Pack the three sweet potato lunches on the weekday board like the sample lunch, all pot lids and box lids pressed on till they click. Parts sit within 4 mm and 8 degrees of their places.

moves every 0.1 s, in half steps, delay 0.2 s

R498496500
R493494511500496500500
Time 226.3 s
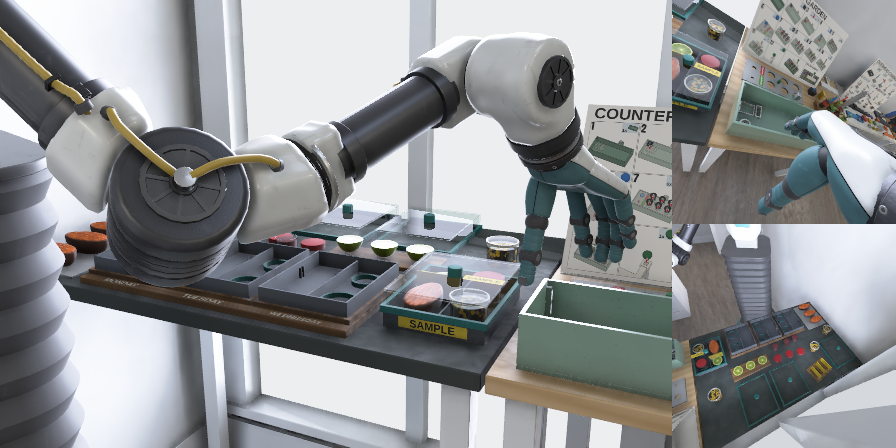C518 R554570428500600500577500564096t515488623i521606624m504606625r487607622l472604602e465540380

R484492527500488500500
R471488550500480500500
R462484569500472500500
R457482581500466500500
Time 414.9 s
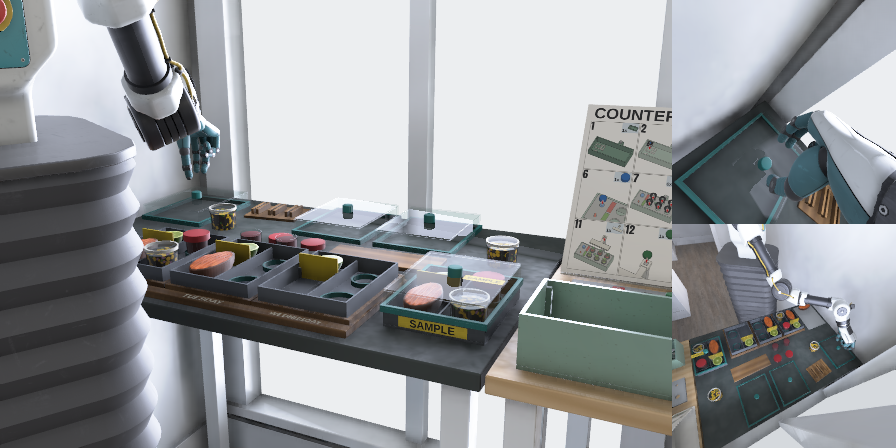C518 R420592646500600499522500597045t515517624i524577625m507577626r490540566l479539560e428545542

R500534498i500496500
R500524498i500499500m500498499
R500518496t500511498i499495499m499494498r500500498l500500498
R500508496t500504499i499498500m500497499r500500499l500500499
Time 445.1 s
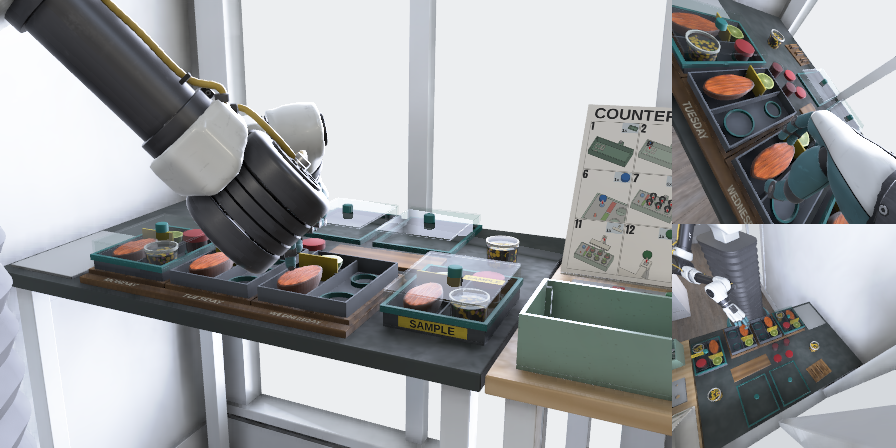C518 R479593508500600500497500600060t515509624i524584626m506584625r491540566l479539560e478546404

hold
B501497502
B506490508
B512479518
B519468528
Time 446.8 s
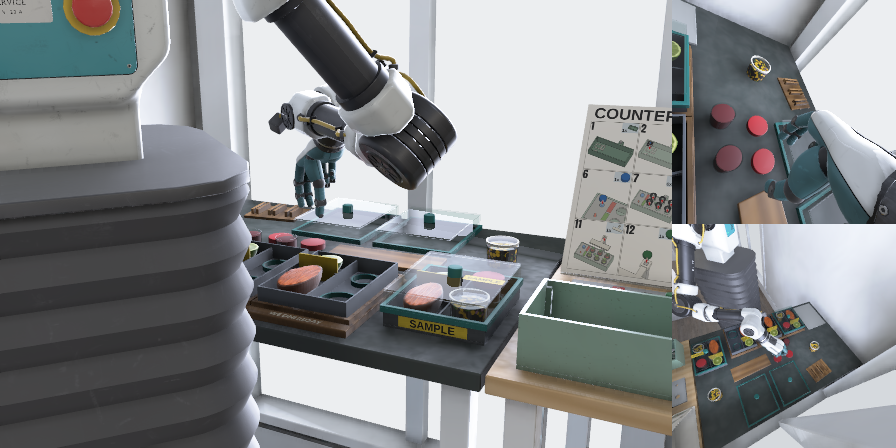C518 R486594578500600500464500593060t515509624i524584626m506584625r491540566l479539560e517546476

hold
hold
hold
hold
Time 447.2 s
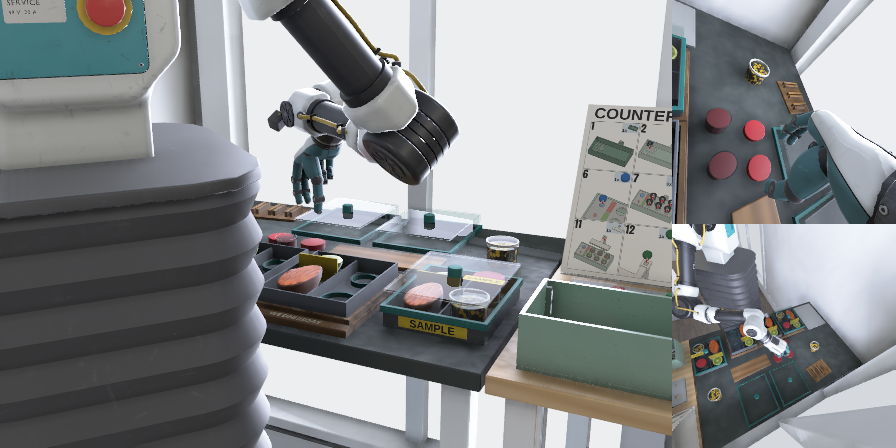C518 R485593579500600501463500593060t515509624i524584626m506584625r491540566l479539560e519546480

hold
hold
hold
hold
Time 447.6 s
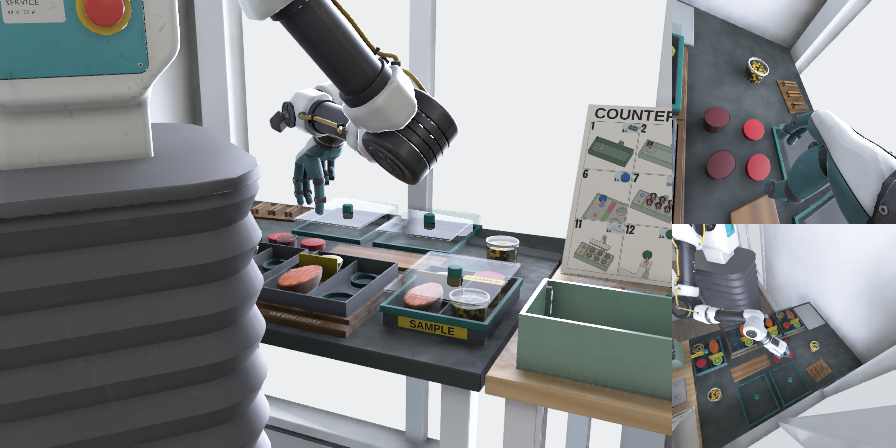C518 R486594580500600500463500593060t515509624i524584626m506584625r491540566l479539560e519545481

hold
R498500500
R500516500
R498534500
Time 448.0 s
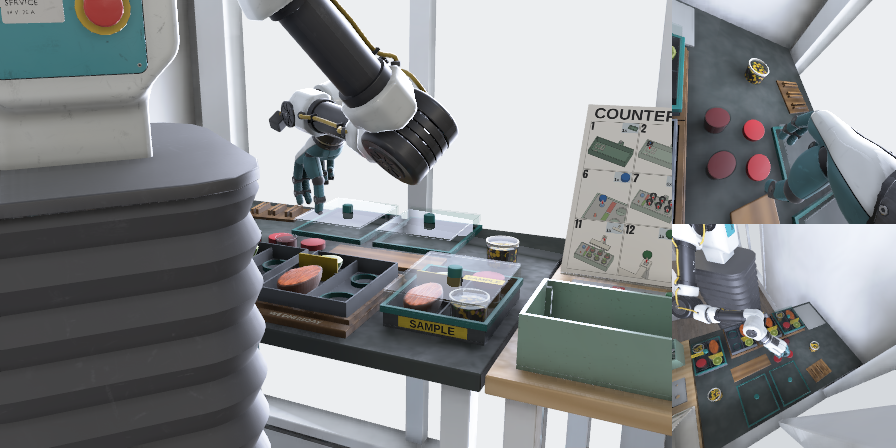C518 R486593579500600500463500593060t515509624i524584626m506584625r491540566l479539560e519546480

R498552498
R498562498
R500560498
R500554500
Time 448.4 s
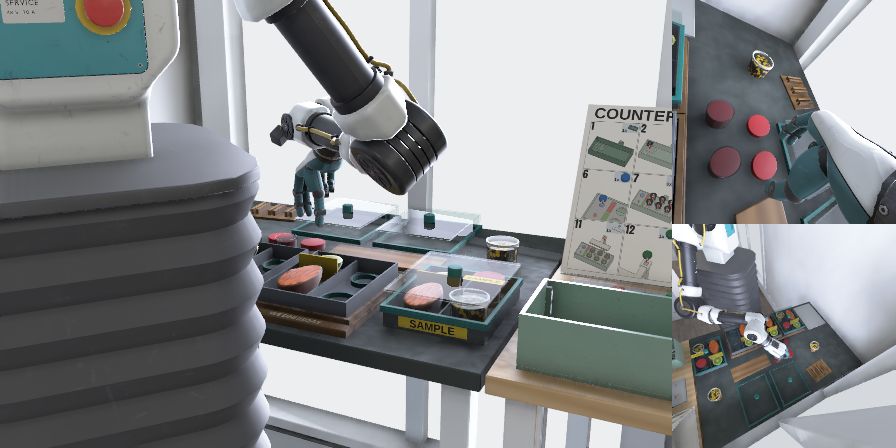C518 R486601579500600500463500593060t515509624i524584626m506584625r491540566l479539560e516549480

R500538500
R498528498
R498512498
hold
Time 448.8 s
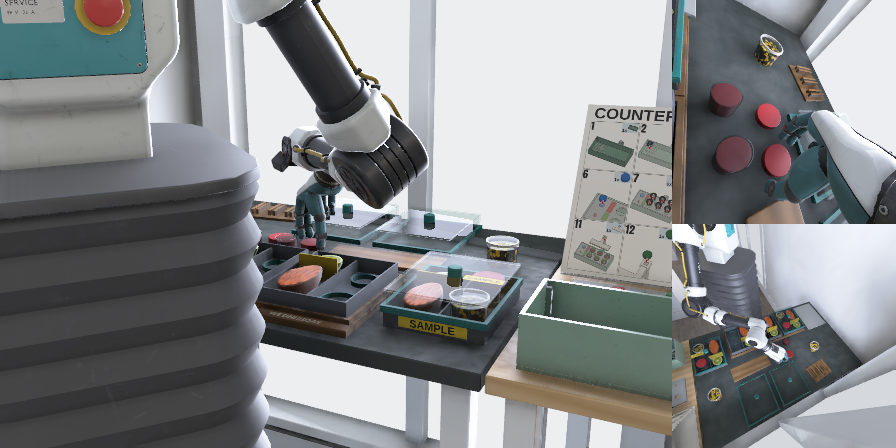C518 R486611579500600500463500593060t515509624i524584626m506584625r491540566l479539560e510553479

hold
Rt500506500i500495500m500494500
Rt500512500i500489500m500488500
Rt500512500i500489500m500488500
Rt500511500i500494500m500495500
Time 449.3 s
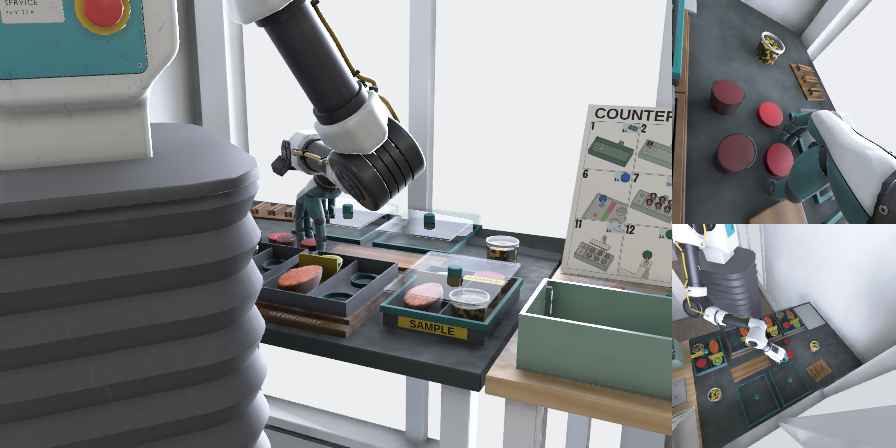C518 R486612579500600501463499593058t515510624i524583626m506583625r491540566l479539560e509554479

Rt500499500i500497500m500499500
Rt500504499i499497499m500497499l500500499
Rt501510498i499494498m500494498r499500497l500500497
Rt501515498i499493499m500493498l501500497
Rr500500497
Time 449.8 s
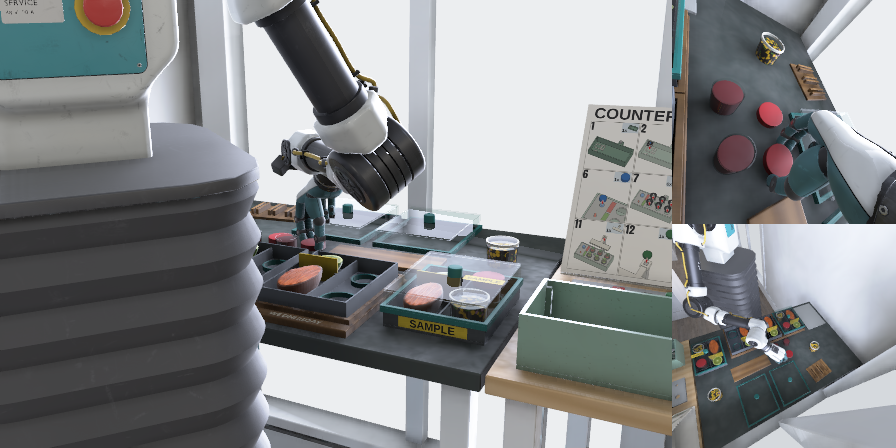C518 R486612579500600500463500593042t515516624i524573625m506573625r490540565l479539559e509554479

R498490500500502500500t501516497i499493499m500493498r500500497l501501498
R498480500500504500500l501500498
R498462500500506500500r500500497l500500498
R498448496500508500500r500501497l500500498
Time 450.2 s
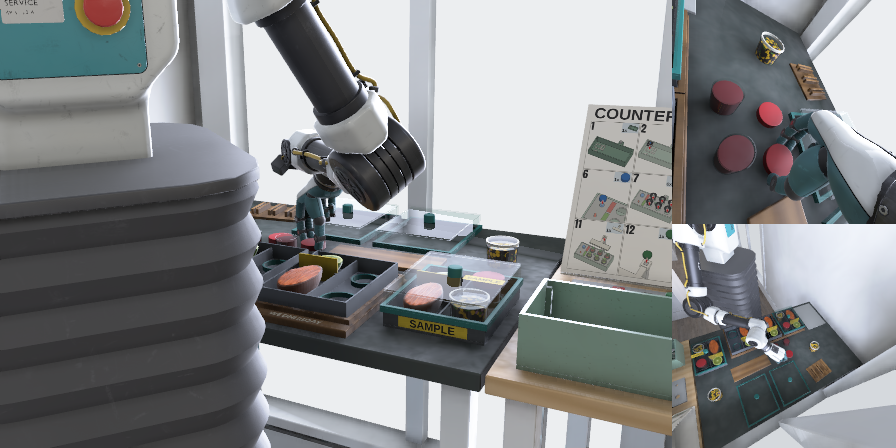C518 R486611579500600500464500593040t515518624i524573626m506573625r490540561l479540556e509554479

R494432494500510500500
R489426487500512500500r500501498l500501498
R472436474500514500500
R459456461500514500500
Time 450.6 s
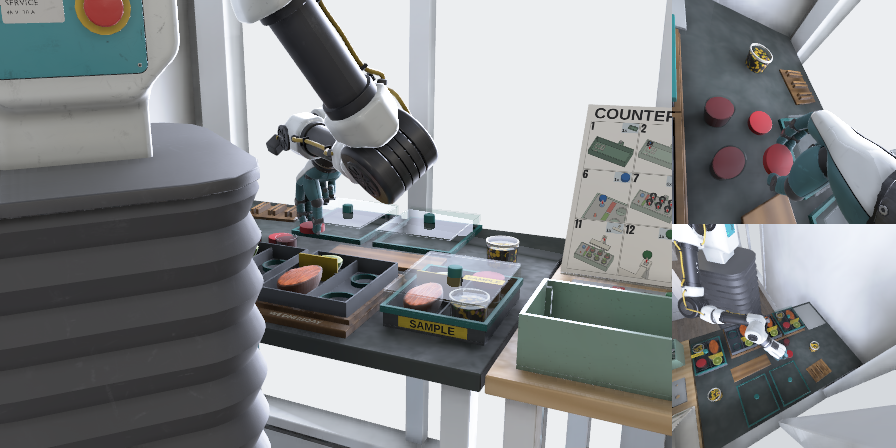C518 R485601579500600500469500595040t515518624i524573626m506573625r490541558l479540553e512551478

R455478457500512500500r500501499l500501499
R464488464500508500500
R479496479
Rt500515498r499501499
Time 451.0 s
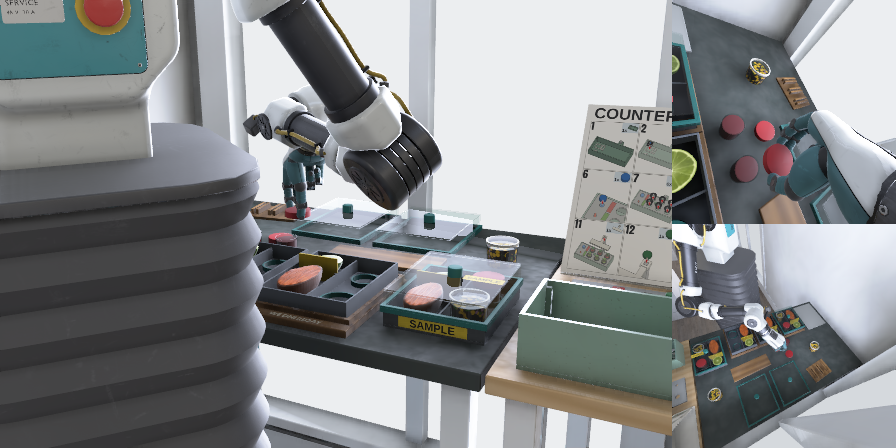C518 R478594572500600501477499597040t515518624i524573626m506573625r490542557l478541552e513552474

hold
hold
hold
hold
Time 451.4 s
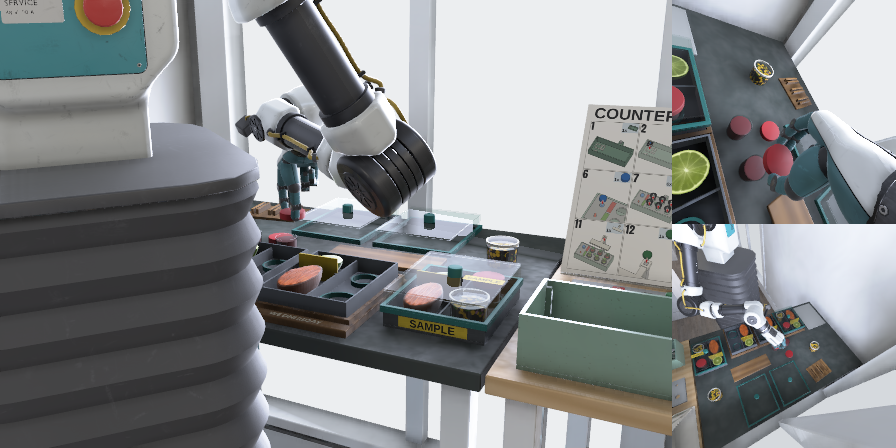C518 R477594570500600501478499598040t514517624i524572625m506573625r490543556l478542551e511554472

hold
R496498500
hold
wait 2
R495506490508500501500t502520496i499490498m500490498
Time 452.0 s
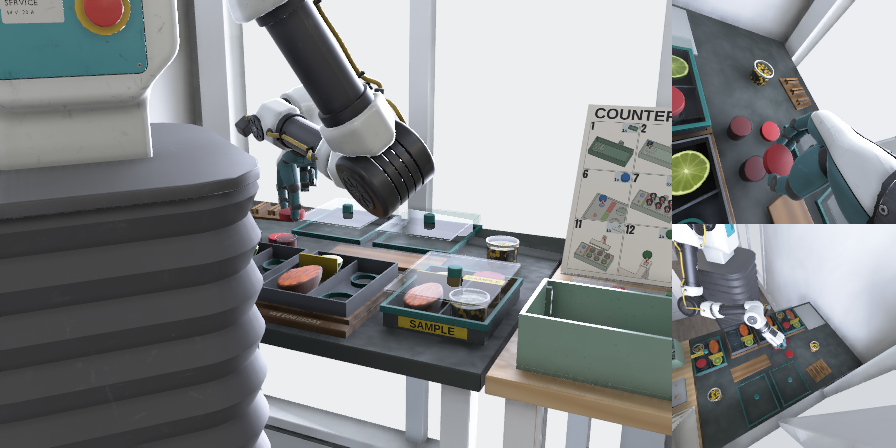C518 R477594571500600500478500598040t514517624i524572625m506573625r490543556l478542551e511554472

R491514481518500503500t504535489i498483495m499483494r500500501l501500501
R486524471524500504500t506548480i498475492m499476490
R486524469526500506500t506548479m499476490l501500500
R488524475522500505500t506549479i497474492m499474490r500501499l500500499
R493520484514500503500
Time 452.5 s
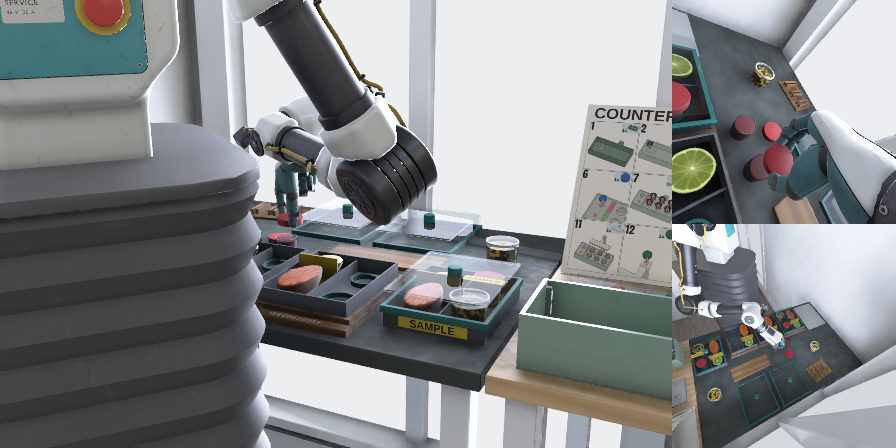C518 R476596569499600507478492597039t515518624i524572625m506572625r490543557l478542552e510555465

R496516494m500474489
R498512500502500502500
R496506506
R497502510498500500500
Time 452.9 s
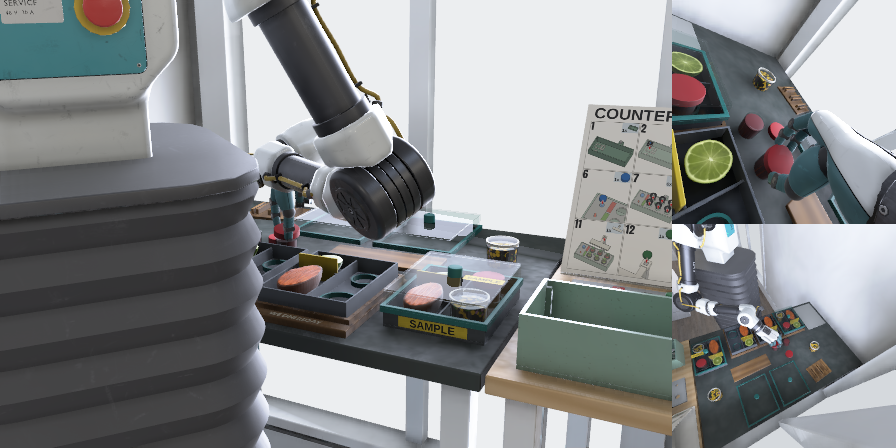C518 R474601565496598520479479595037t515519624i527570625m503572626r490543556l478542551e509557457

R497500512488500497500
R497504510476500494500
R495504508469500492500
R494506504472500494500
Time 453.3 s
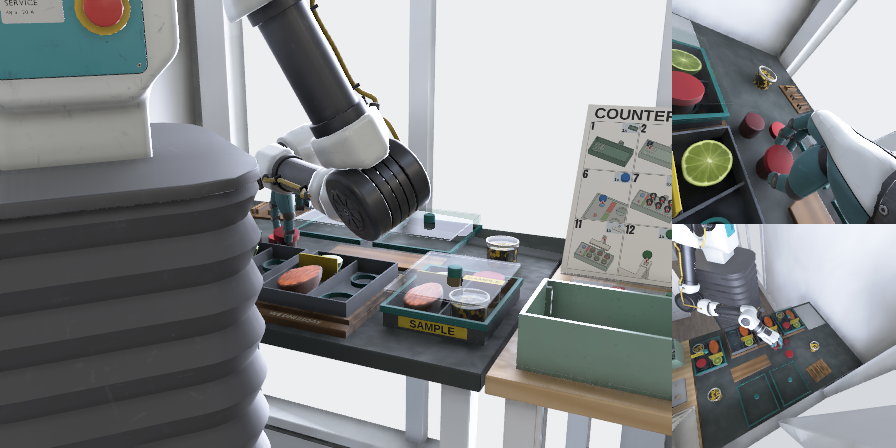C518 R474602566496598518479482596037t515519624i527570625m504572626r490543556l478542551e507557459

hold
R498502498494500498500
R500502498498500498500
Rt506548478i494475491
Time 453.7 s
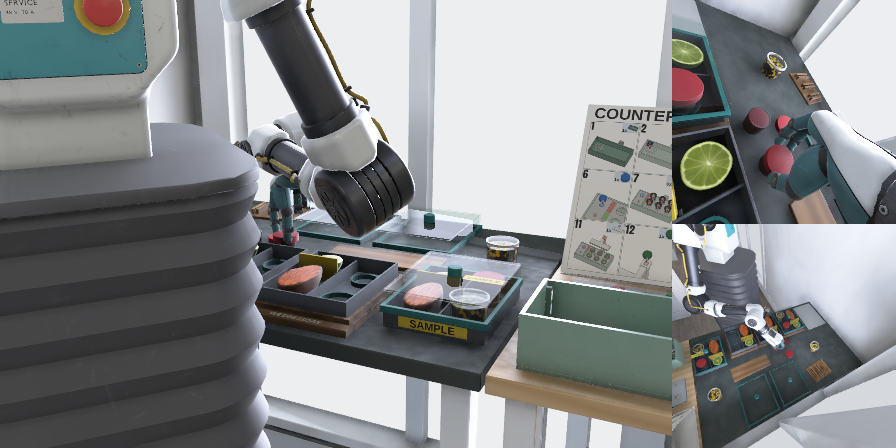C518 R473603567499600502478498598037t515519624i527570625m504572626r490543556l478542551e504559467

hold
hold
Rt503527493i497486497m501486495
Rt500499500i501500500m500499500
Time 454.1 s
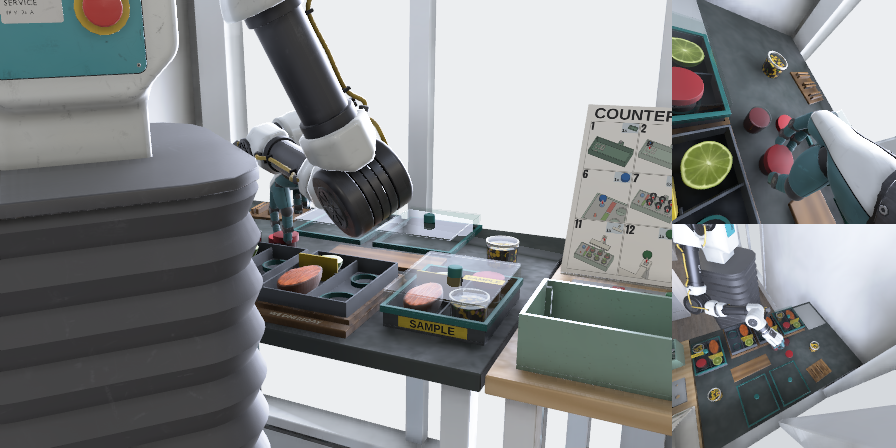C518 R473604567500600500478500598037t515519624i526571625m504572626r490543556l478542551e503559467

Rt500498500i501502500m500502500
Rt500497500i501504500m500504500
Rt500492500i499509500m500510500r500499502l500499501
Ri498509500m502510500r500498505l500500503
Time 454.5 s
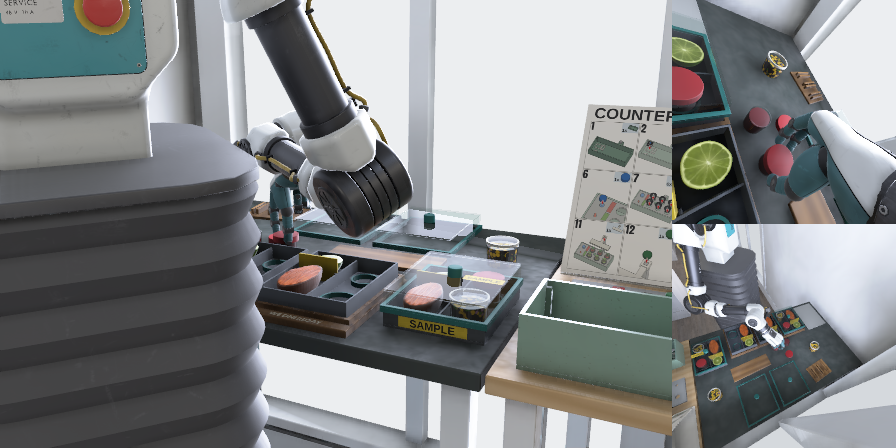C518 R474604567500600500478500598041t515517624i527572626m504573626r490543556l478542551e503559467

Rt500497500i498504500m502503500r500499504l500499503
Rt500502500i498500500r500497504l501498506
R498494500r500498504
R498490500t500502500l500500503
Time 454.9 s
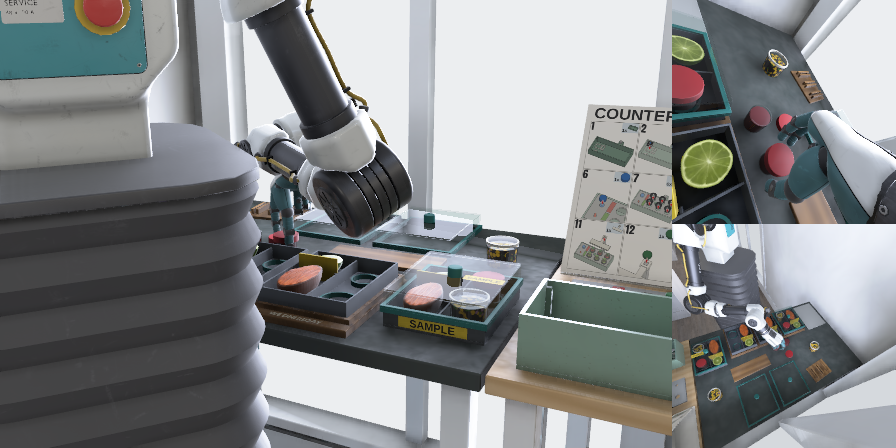C518 R474604567500600500478500598057t515510624i525581626m506582626r490542560l478541554e503559467

R498482500r500500502l500500502
R498474500t500501500r500500502
R498474498
Rr500501501
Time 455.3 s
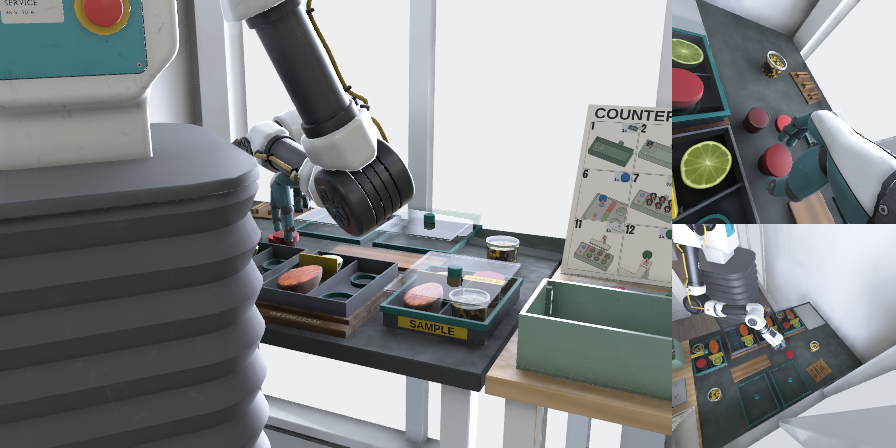C518 R474602567500600500478500598053t515513624i524581626m506581626r490540564l478539559e504559467

hold
hold
Rt500505500i500495500m501494500
R500496502
Rt500505500i500495500m500494500
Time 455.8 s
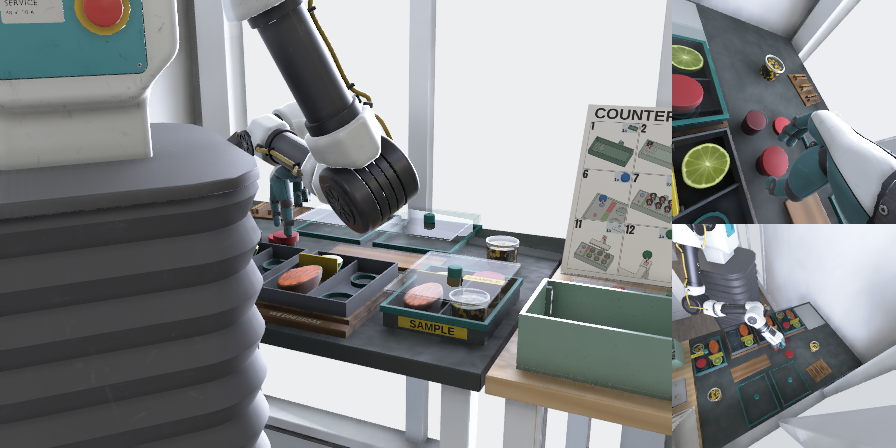C518 R474600567500600500478500598052t515513624i524580626m506581626r490540566l478539560e505558468

Rt500504500i500494500m500494500
Rt500504500i500494500m500494500
Rt500504500i500494500m500494500
Rt500504500i500493500m500494500
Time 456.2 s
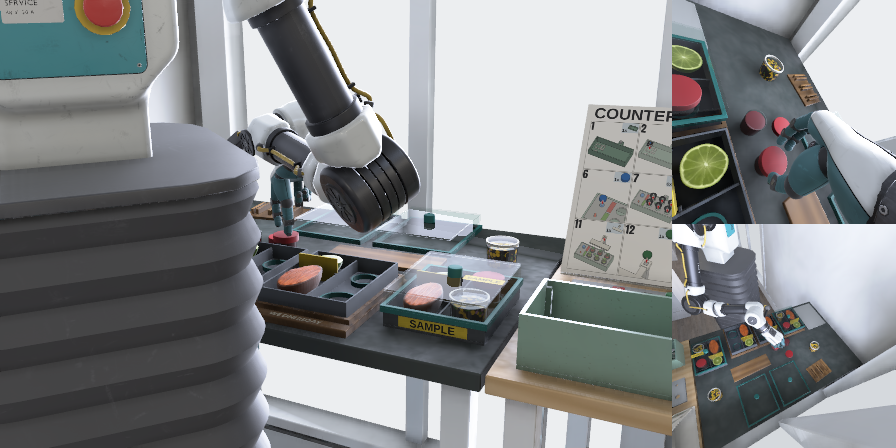C518 R474600567500600500478500598038t515519625i524572626m506572626r490540566l478539560e506558468

Rt500505500i500493500m500494500
Rt500505500i500493500m500494500
Rt500505500i500493500m500494500
Rt500505500i500493500m500494500
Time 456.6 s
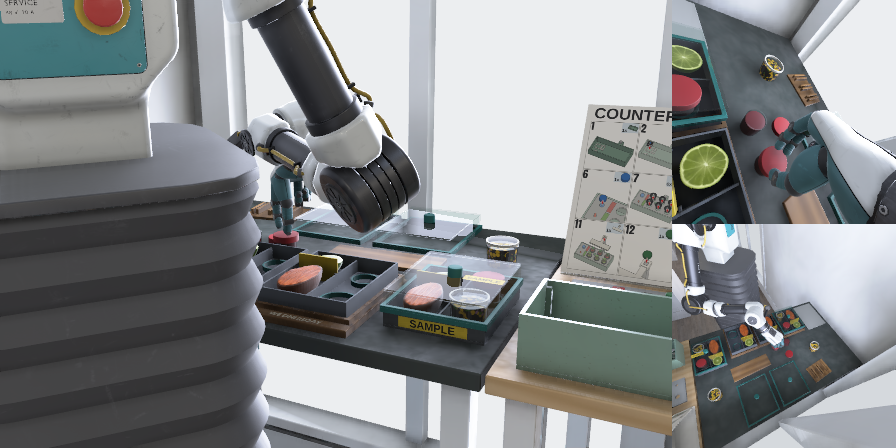C518 R474600567500600500478500598024t515525625i524564626m506564626r490540566l478539560e506558468

Rt500505499i500493499m500493499
Rt500505499i500493499m500493499
Rt500505500i500494500m500494500
Rm500496500
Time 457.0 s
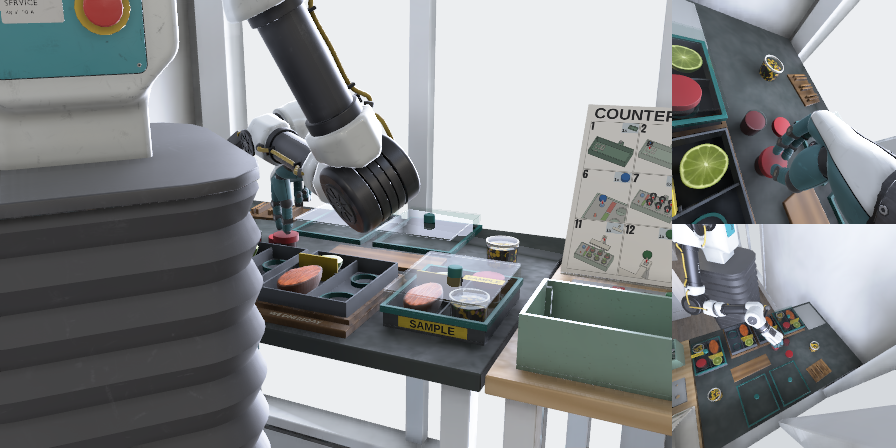C518 R474600567500600500478500598010t515531624i524555625m506556625r490540566l478539560e506558468

Rt500504501
Rt499505500
Rt499506500
R498500500t500506500
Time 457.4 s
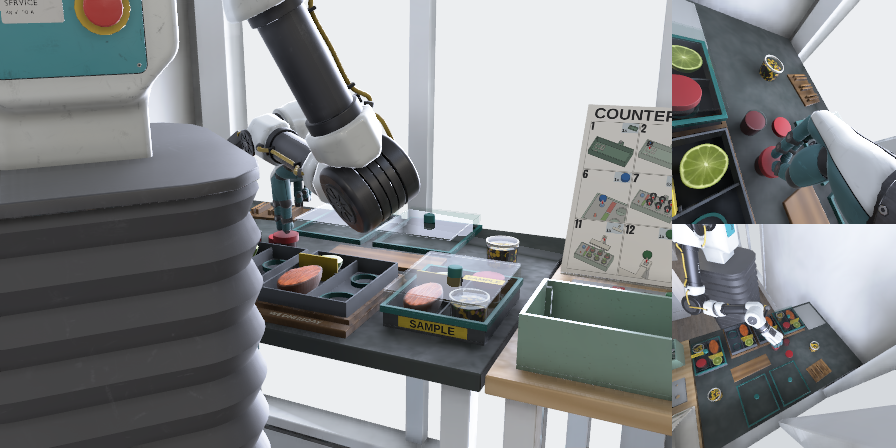C518 R474600567500600500478500598000t515536625i524550626m506551625r490540566l478539560e506558468

R498502500t501506498i499497499m500497499
R498504498t502516494i498492497m499492496r500500498l501500498
R498508498t502518492i497491496m499491495r500500497
R498512498t501514494i498494497m499494496r500500497l501501497
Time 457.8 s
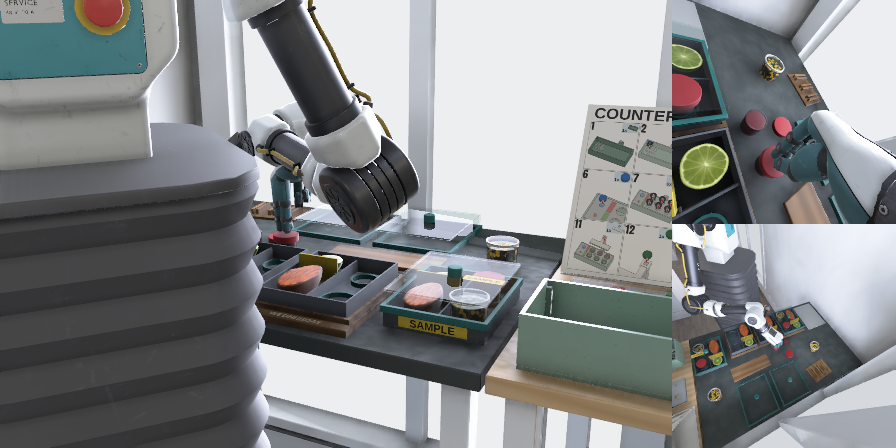C518 R474600567500600500478500598000t515541625i524550626m507551625r490540566l478539560e505558468

R498514500t501507497i499497498m499497498r500500497
R500520500t503522490i497489495m499490494r500500497l501500498
R500526500t506538477i494481490m498482488r500500497l500500498
R500530500t507543471i493479488m497480486r500500497l500500498
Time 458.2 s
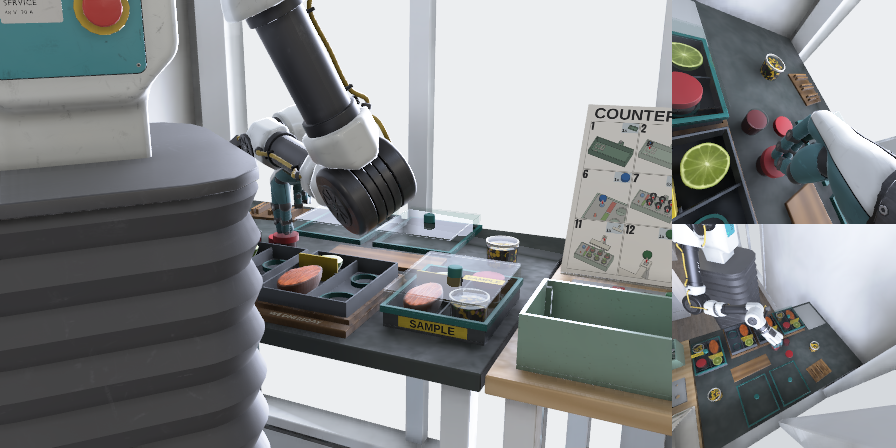C518 R474601567500600501478499598000t515542623i524549625m506549624r490540562l479540556e505558467

R500532500l500500498
R500530498r500501497l500501498
R502520498t508540473l500501498
R502510496t508539473
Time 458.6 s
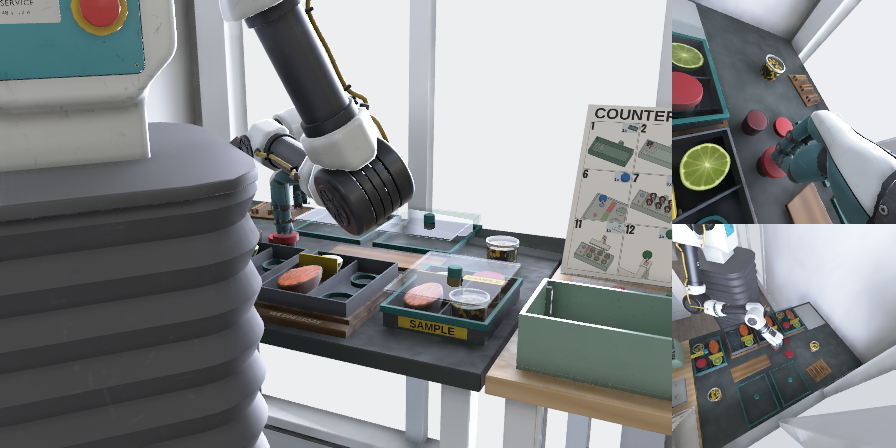C518 R473602567500600502478498598000t514546622i523546624m506547623r490540559l479540553e504558468

R502498496r500501499l500501499
R502490496t506533479i495485492m498484490r500502499
R500486496
R498484498t505530482i495485492m499486491r499501500
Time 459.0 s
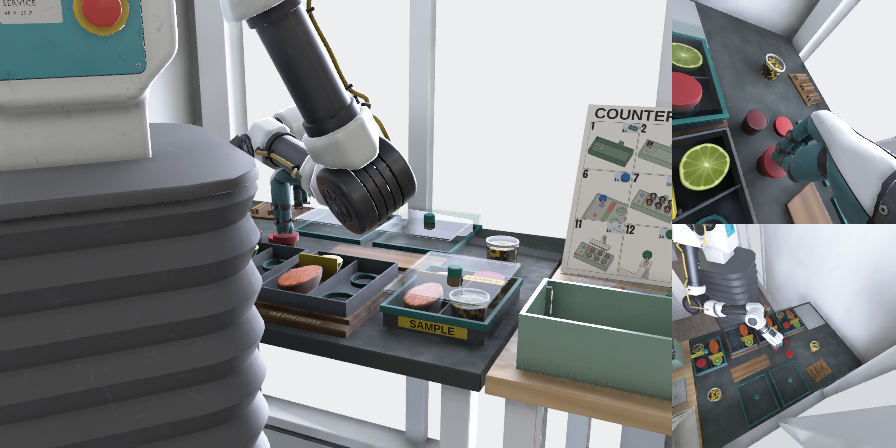C518 R474601567500600501478499598000t514547622i523546624m506547623r490541557l478541552e505558468

Rt505527484i495485492m498487491r499500501
Rt505529483i495484492m499486491l501499501
Rt507538474i493479488m498481487
Rl501500500
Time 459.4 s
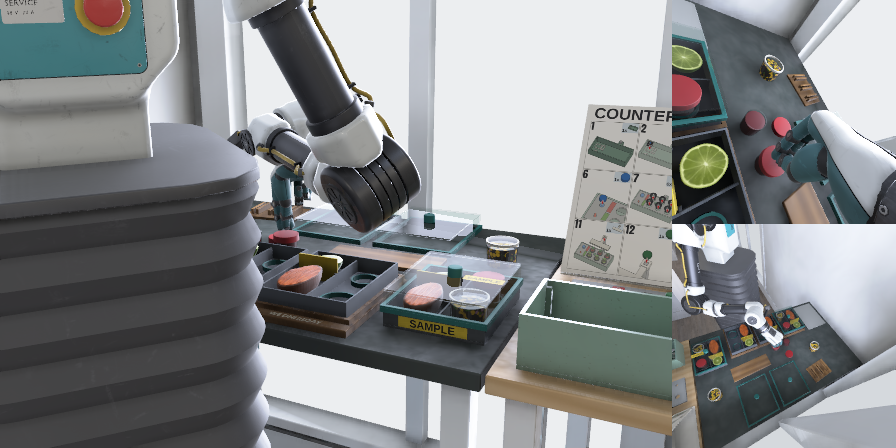C518 R474600567500600500478500598000t515547622i524548625m506547623r490543557l478542551e506557468

Rt506532479i494482490m499484489r500501498l500501498
Rt504525484i496488493m498489492r500500498l500500499
R498496502t500501497i501505500m500508500r500498502l501499502
R500498502t499473502i504526503m500525503r501497506l501499504
R500500502t498462502i505531501m498533503r500498509l501498507
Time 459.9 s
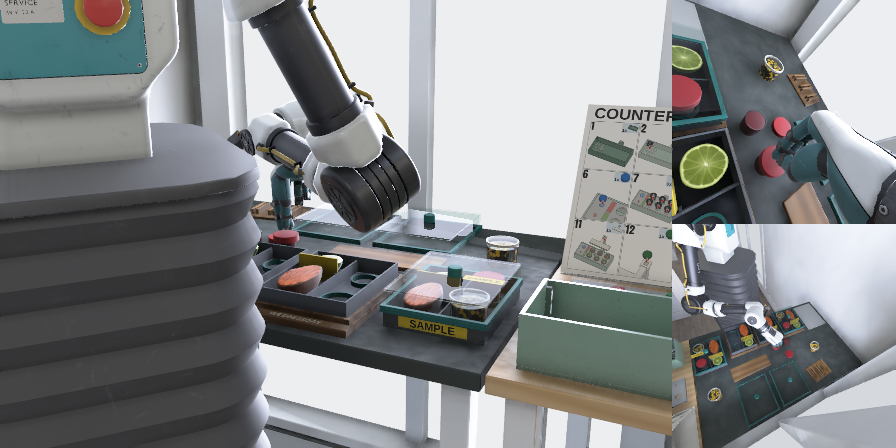C518 R474600567500600500478500598000t515547621i522551625m507548623r490543556l478541551e506557468

R498504500i501525500m499527502
R498510498t500484500i498512499r500501503l500499504
R498514498i498503499r500500502
R500516498m500500499r500500501
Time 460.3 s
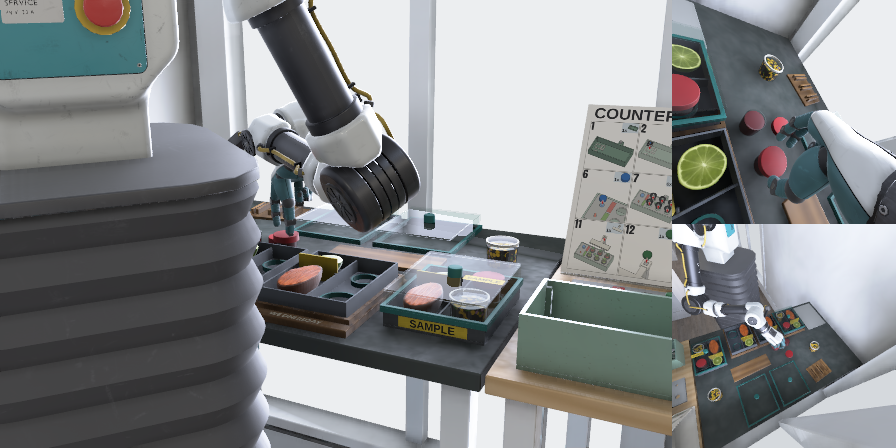C518 R474600567500600500478500598054t514512623i526582626m505582626r490540565l479539558e506557468

R498516500
R498512500
R498508500t501501501i499499500m501499500
hold
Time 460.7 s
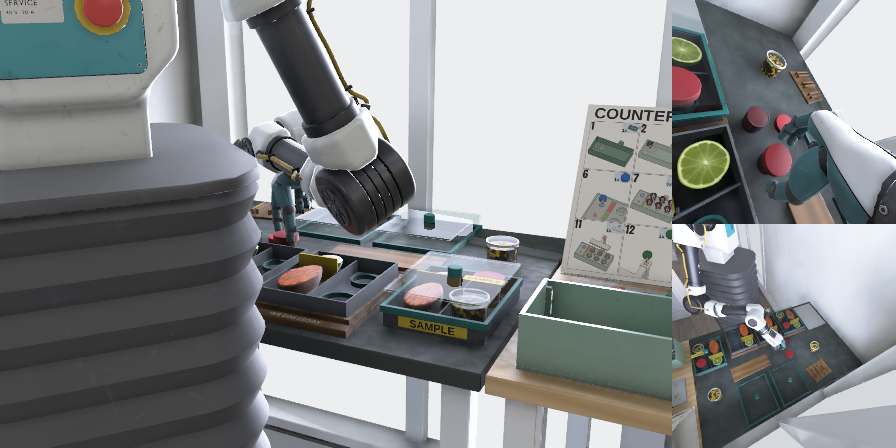C518 R474604567500600500478500598058t514510623i525583626m505583625r490540566l479539559e504558467

hold
hold
Rt500512500i500489500m500488500
Ri500488500
Rt500511500i500494500m500493500
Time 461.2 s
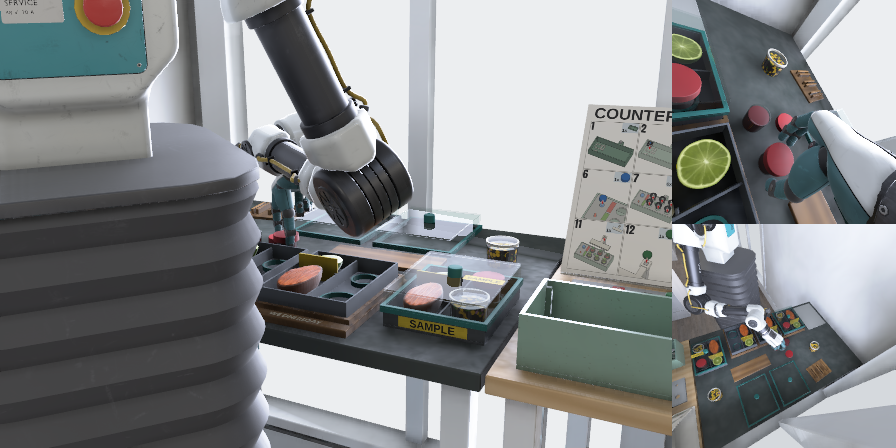C518 R474605567500600500478500598056t515511624i524582626m506582625r490540566l479539559e504559467

Rt500501499m500499499
Rt501507499i499496499m500497499r500500498l500500499
Rt501513498i499492498m500494498r500500497l501500497
R498492498t501515497m500494498r500500497
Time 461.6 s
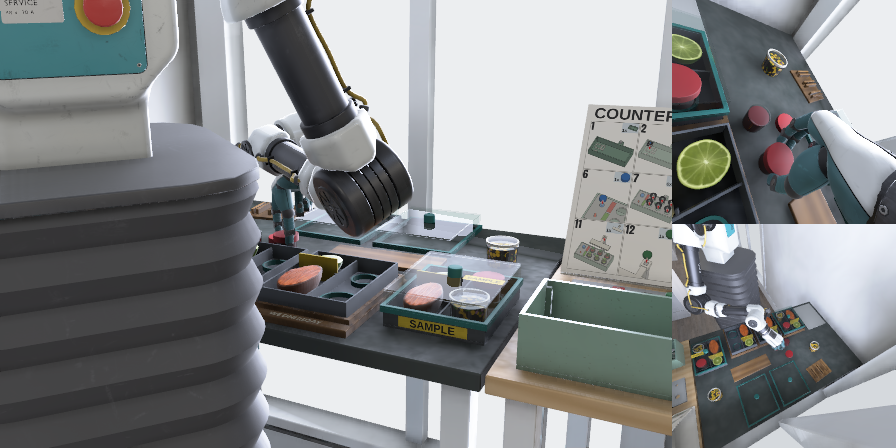C518 R474604567500600500478500598042t515517625i524575626m506574626r490540566l479539559e504559467

R498482498t501516497i499491498m500493498r500500497l501501497
R498468498r500500497
R498456500r500500497l500500498
R497446490r500500497l500500498
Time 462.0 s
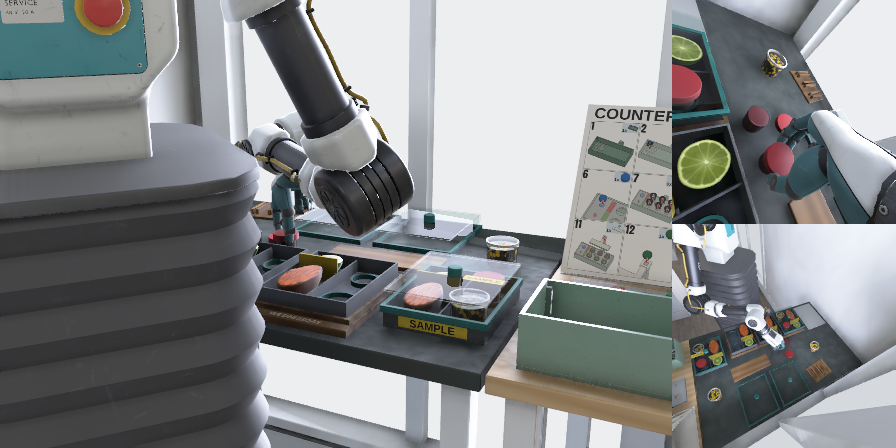C518 R474603567500600500478500598040t515518624i524574625m506573625r490540562l479539556e504558467

R496444470
R492456442r500501498l500501498
R490474414
R490488402
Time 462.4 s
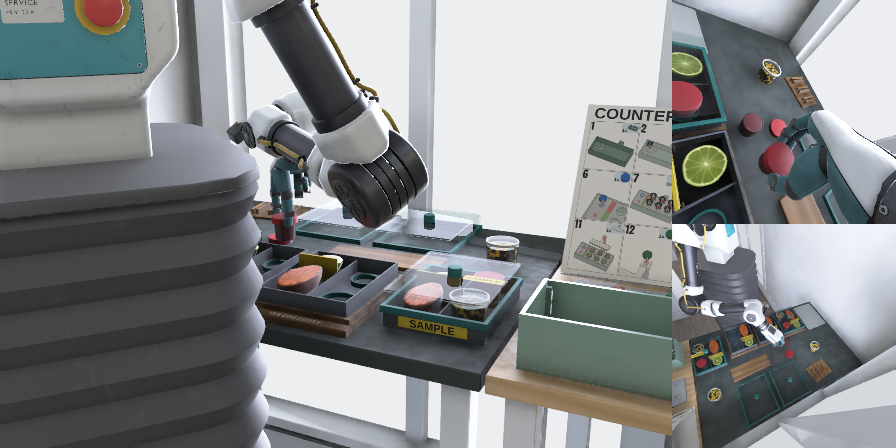C518 R474595565500600500478500598040t515518624i524574625m506573625r490540559l479540554e509556467

R490496406r500501498l500501499
R491498422
R492500442
R493500462r499502499l500501499
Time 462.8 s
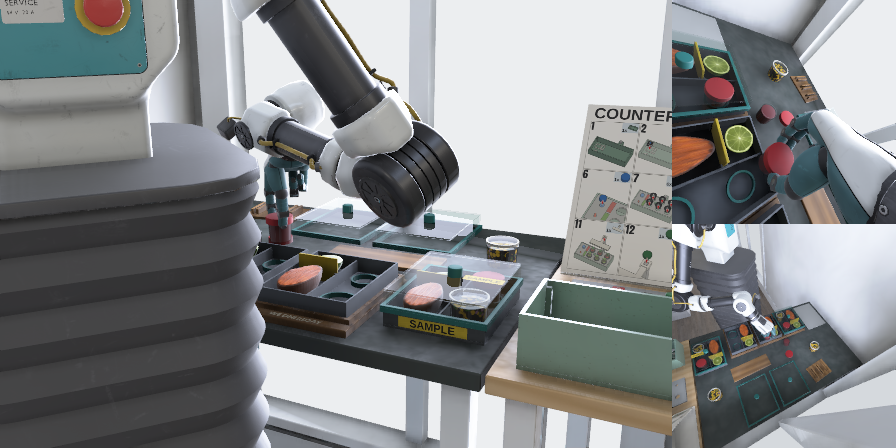C518 R472591548500600501478499598040t515518624i524574625m506573625r490541557l479541552e516552454

hold
R496498496
hold
hold
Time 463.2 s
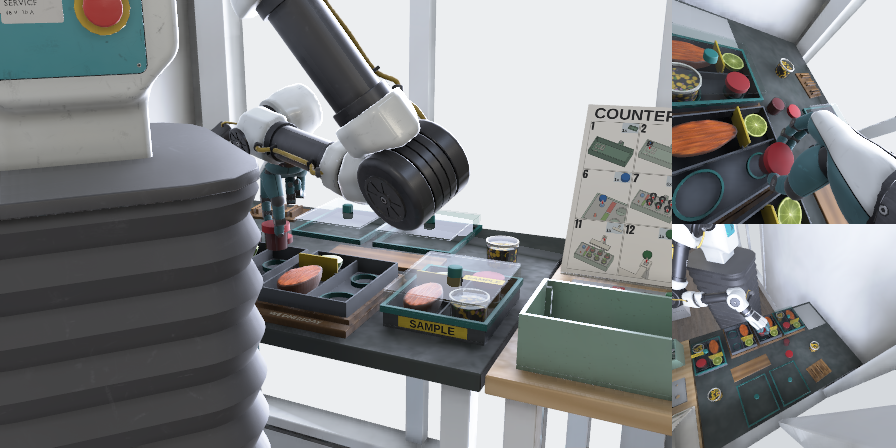C518 R472592540500600501478500598040t515518624i524574625m506573625r490543556l478542551e516550446

hold
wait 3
R494512502
R492526503
R492536501
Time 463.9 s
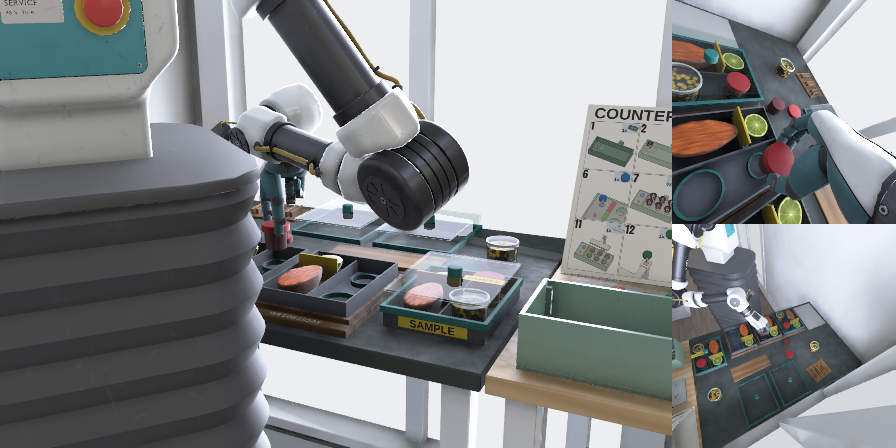C518 R472592540500600500478500598040t515518624i524574625m506573625r490543556l478542551e516551447

R496534500
R498528500
R498520502
R496510500
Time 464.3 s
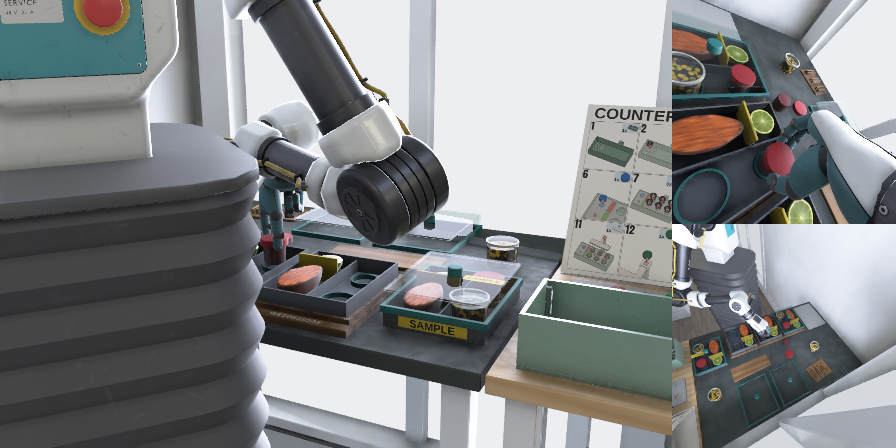C518 R471598540500600500478500598040t515518624i524574625m506573625r490543556l478542551e511554444

hold
R498500500
hold
hold
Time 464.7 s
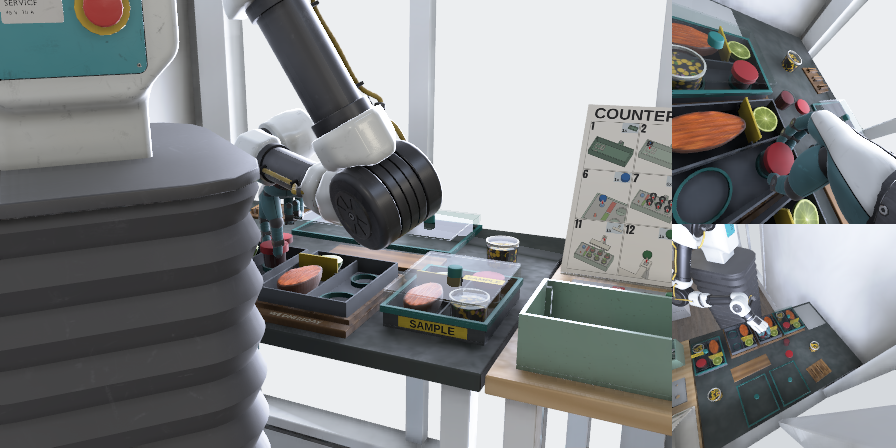C518 R471601540500600500478500598040t515518624i524574625m506573625r490543556l478542551e509555443

hold
Rt501508499i500496499m500496499
Rt500499500i500499500m500499500
R498496500t500498500i500502500m500502500
Rt500496500i500504500m500504500
Rt500491500i500511500m500512500r500499502l500499501
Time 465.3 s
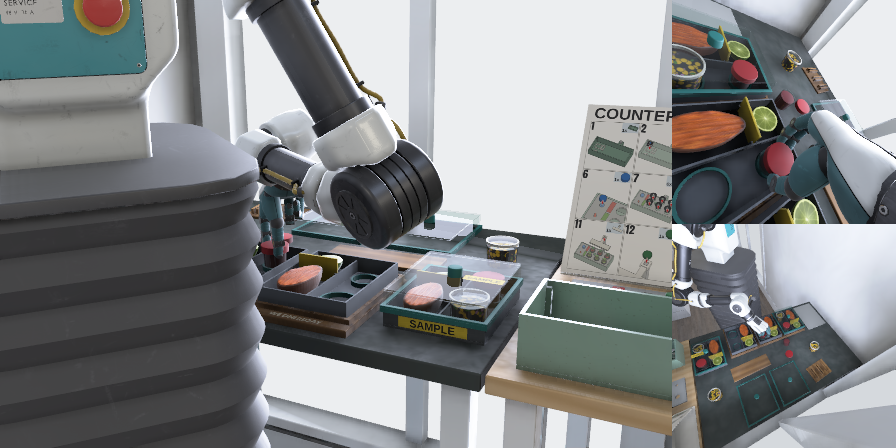C518 R471601540500600500478500598043t515516624i524574625m507574625r490543556l478542551e509555443

Rt500489500i500513500m500513500r501497503l501497503
Rt500492500r500499505l501498505
Rt500497500i500504500r500499504
Rl500500502
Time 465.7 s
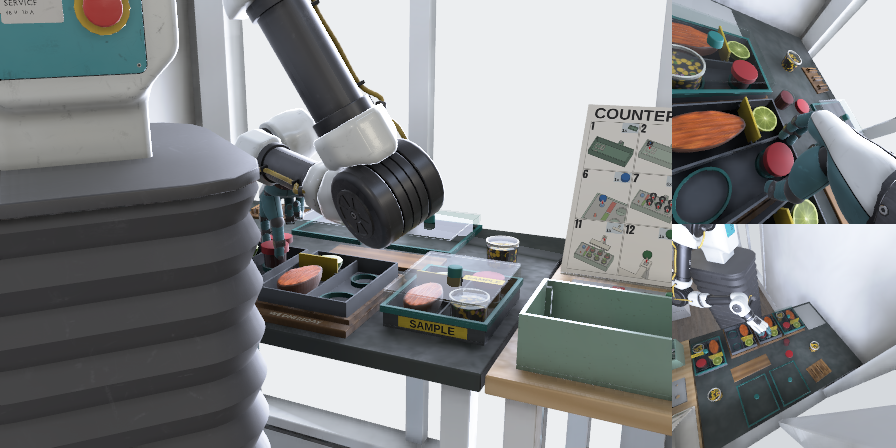C518 R471600540500600500478500598065t515507624i524587625m507586625r490541558l478540553e509555443

Rr500500502l500500502
Rr500500502
R496494500r500500502l500500502
R496486502r500500502
R494474506500498500500r500500502l500500502
R489466521500494500500r500500502
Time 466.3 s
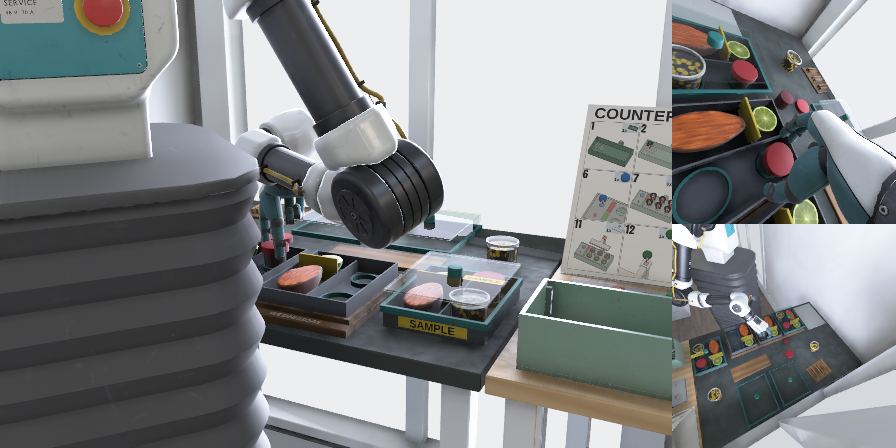C518 R471600540500600500478500598068t515505624i524589625m507588625r490541563l478540557e509555443

R479460544500492500500l501500501
R468466568500490500500
R458476593500488500500
R451488607500486500500
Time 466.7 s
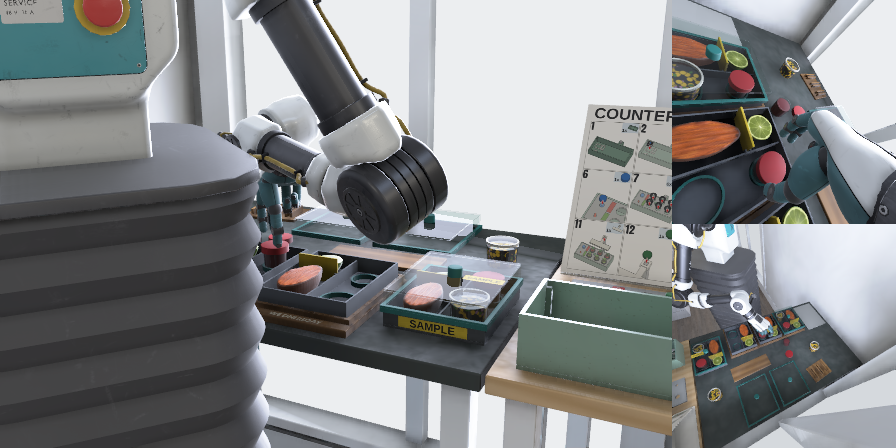C518 R469595544500600500475500597068t515505624i524589625m507588625r490541566l478540559e510555449

R447492614500486500500
R448494616500484500500
R447496614502484500500
R449496614502486500500
